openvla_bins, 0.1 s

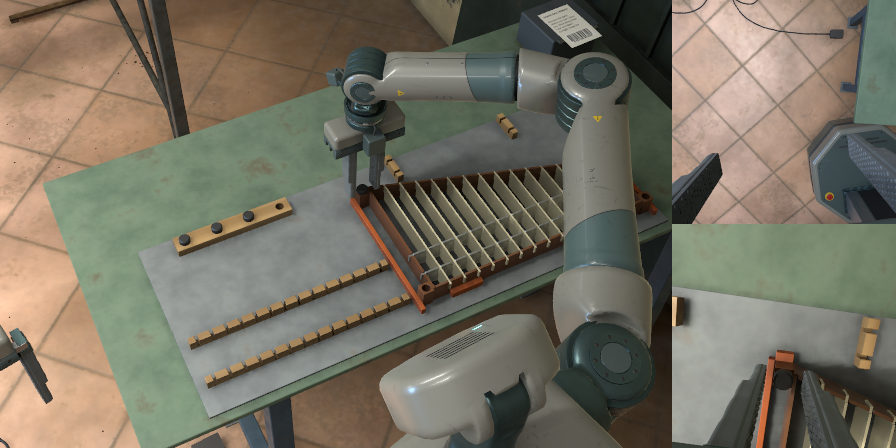R 47 -70 1576, 0 62 79, 90 -34 27, 36. L -427 246 1101, 0 62 79, 79 -49 38, 128. Base. Camera 1257, 0 -62 -79

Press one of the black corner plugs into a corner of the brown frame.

128 128 128 128 128 128 73 128 128 128 128 128 128 255 128 128 128
